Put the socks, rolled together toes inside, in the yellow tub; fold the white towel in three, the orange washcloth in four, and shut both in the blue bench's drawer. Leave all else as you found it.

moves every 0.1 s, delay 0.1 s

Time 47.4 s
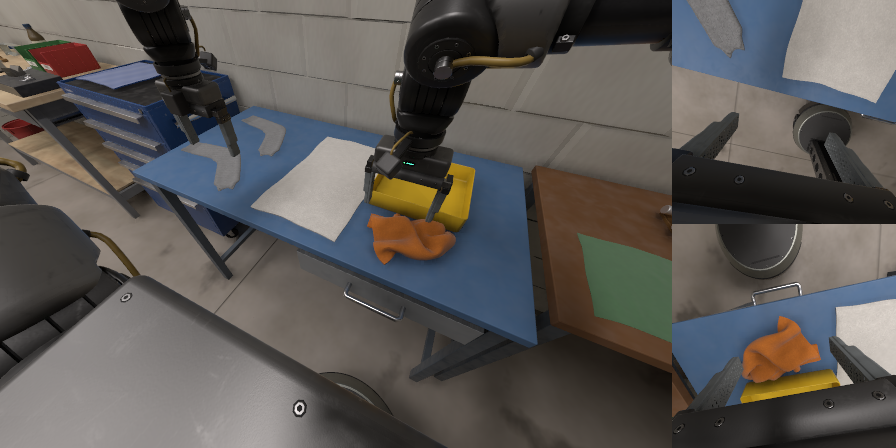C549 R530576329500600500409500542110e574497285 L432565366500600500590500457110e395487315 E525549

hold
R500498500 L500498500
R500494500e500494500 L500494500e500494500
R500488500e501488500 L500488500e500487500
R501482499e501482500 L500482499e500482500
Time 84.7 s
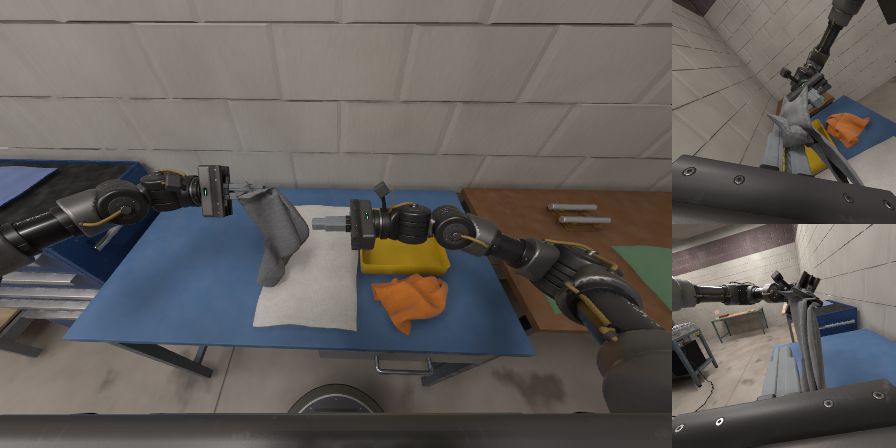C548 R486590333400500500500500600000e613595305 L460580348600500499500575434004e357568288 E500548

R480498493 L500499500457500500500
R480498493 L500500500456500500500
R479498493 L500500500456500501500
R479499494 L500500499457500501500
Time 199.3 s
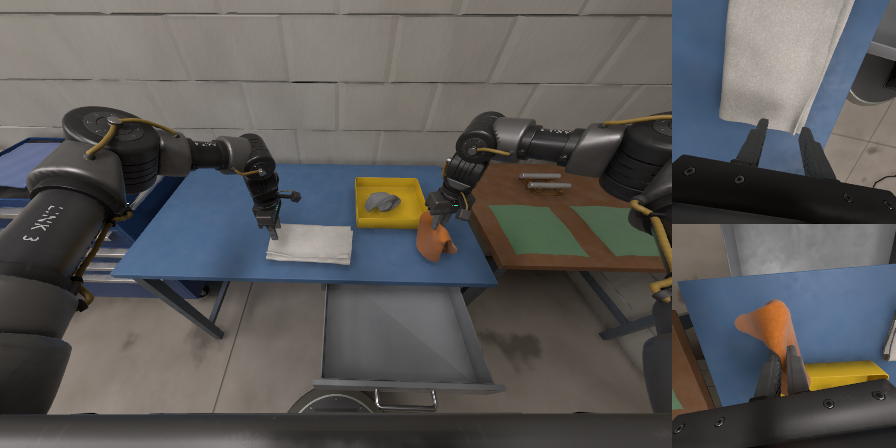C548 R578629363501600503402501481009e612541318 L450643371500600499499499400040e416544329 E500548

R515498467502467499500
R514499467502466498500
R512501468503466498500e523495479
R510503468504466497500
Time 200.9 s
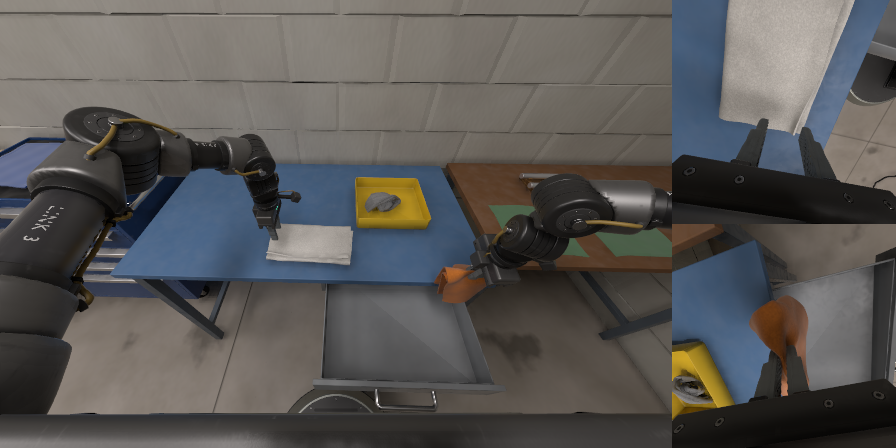C548 R590633327500598521498521402008e642543291 L450644371500600499499499400040e416544329 E500548

hold
hold
hold
hold
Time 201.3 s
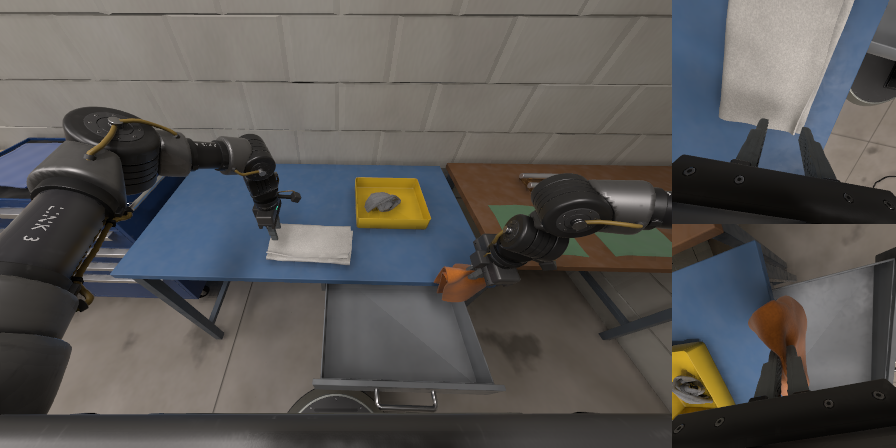C548 R590633327500598521497521402008e642543291 L450643371500600500499500400040e416544329 E500548

hold
hold
hold
hold
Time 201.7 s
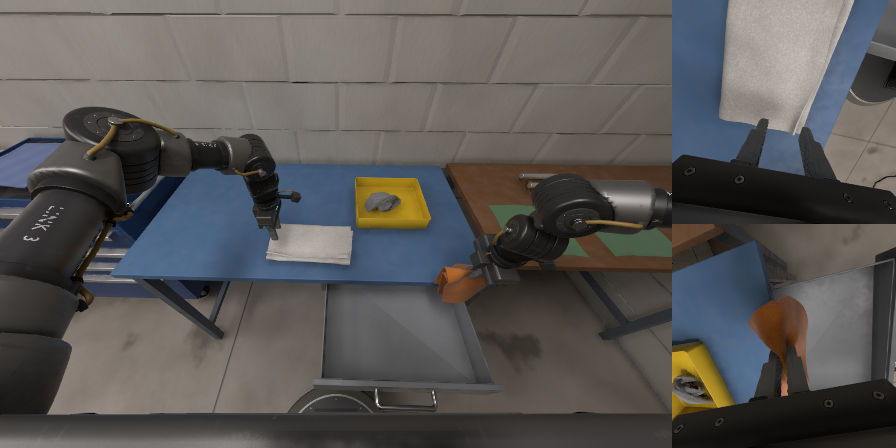C548 R590633327500598521497521402008e642543291 L450643371500600500499500400040e416544329 E500548

hold
hold
R486508492497484500500e495501507
R472517484494469500500e491506514
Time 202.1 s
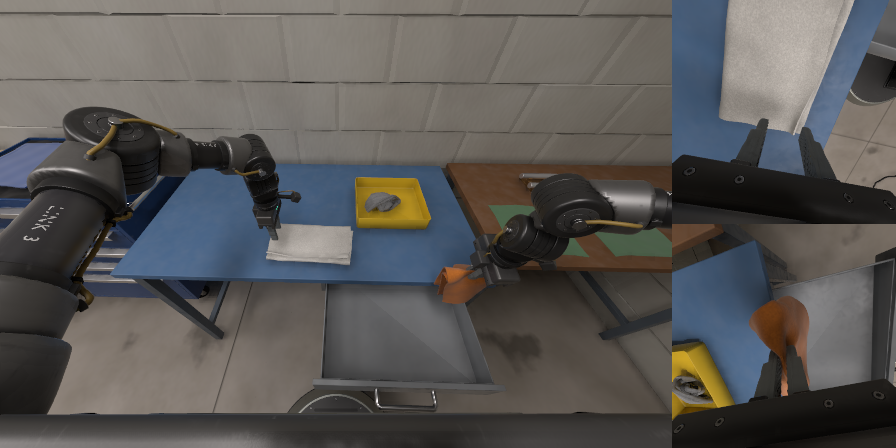C548 R590634327500598520500520402008e642543291 L450643371500600500499500400040e416544329 E500548

R467520482493464501500e487510518
R466520482493463501500
R467520481494463501500
R468521482495464502500
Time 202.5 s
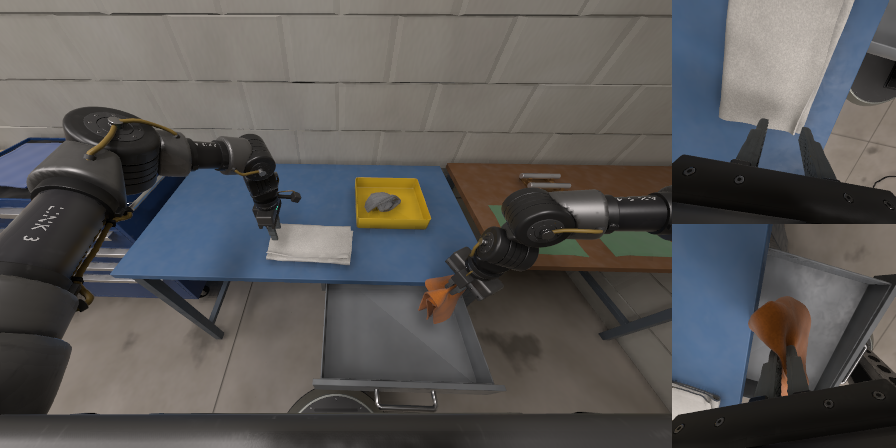C548 R576642319491599508550511414008e636546299 L450643371500600500499500400040e416544329 E500548

R466524484500464505500
R464526486505465507500e487526511
R463527487507465509500e489529507
R463529487508465509500e490532505
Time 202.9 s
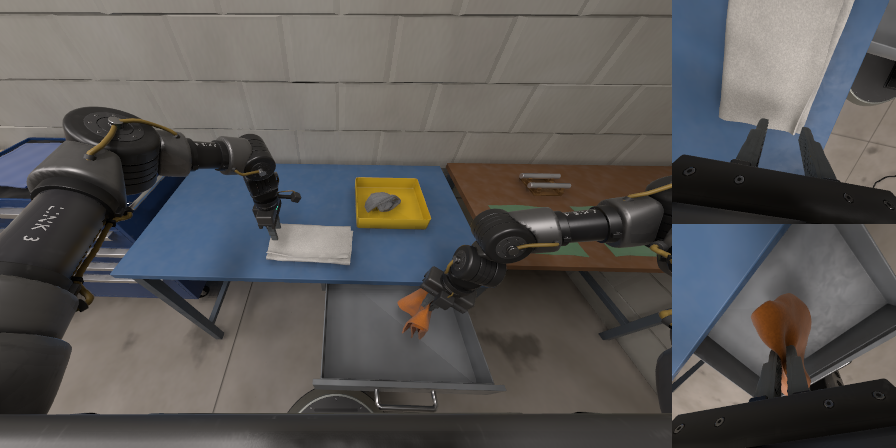C548 R560653312482598502586517452008e628556307 L450643371500600500499500400040e416544329 E500548

R466529488508467510500e493533500
R471529490507471510500
R485530494505482509500
R500530497503493508500
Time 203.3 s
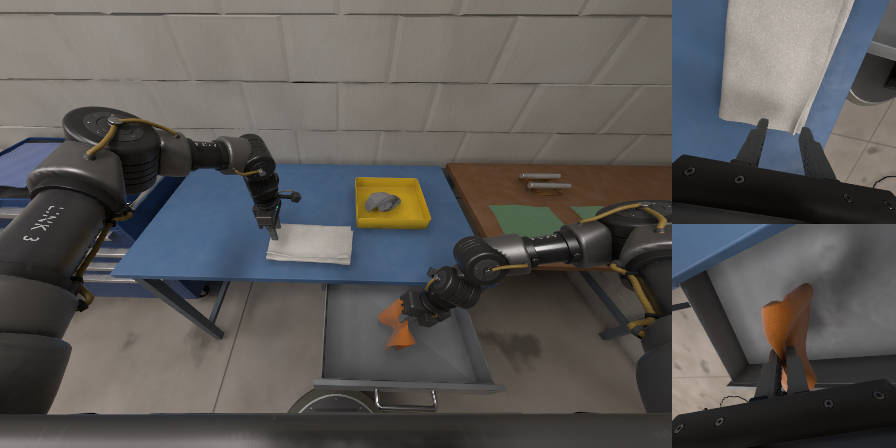C548 R547666307468595500595532496008e625570308 L450643371500600500499500400040e416544329 E500548

R514528499
R524525500
R528524500500501499500
R529523500
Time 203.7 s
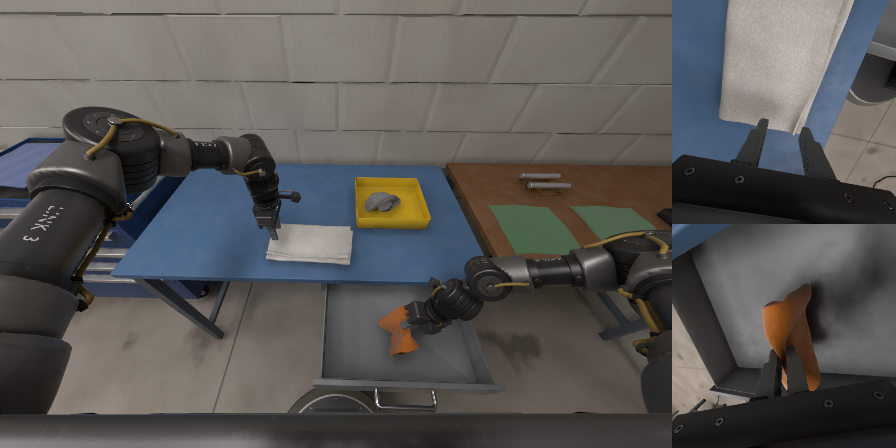C548 R553678307464593501593536499008e630578300 L450643371500600500499500400040e416544329 E500548

R529521499500500499500
R530521499501500498500e510502487
R530519499501500497500
R530518499500500495500
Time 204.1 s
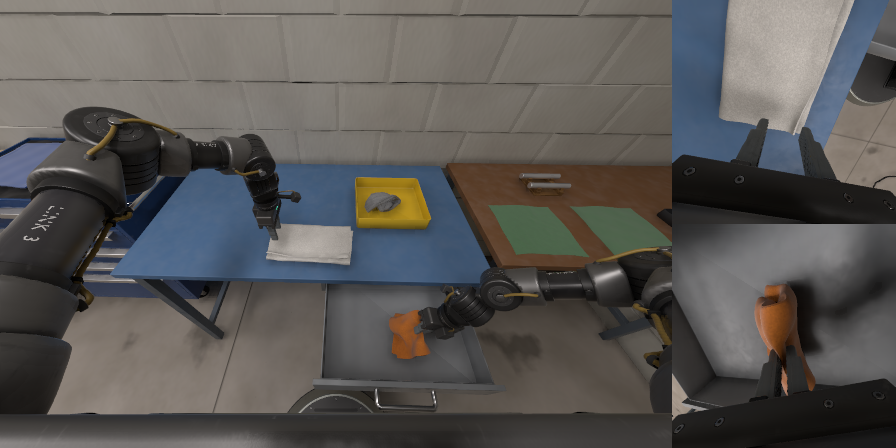C548 R566688306466594501594534498008e635581294 L450644371500600500499500400040e416545329 E500548

R529516499500499495500
R529516499500499494500
R528515499500500494500
R527513500500500493500
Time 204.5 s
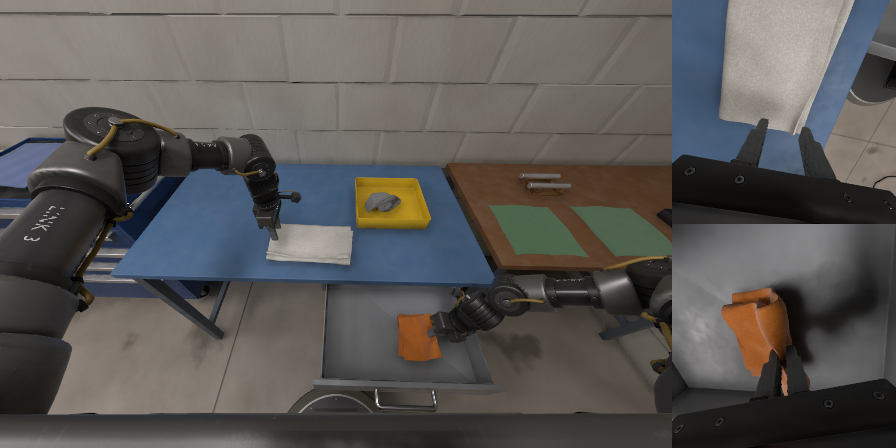C548 R578695306473596501596527498008e637582290 L450644371500600500499500400040e416545329 E500548

R526511500500500493500
R523509499500500493500
R523508499500500492500
R522508499500500492500e498500503
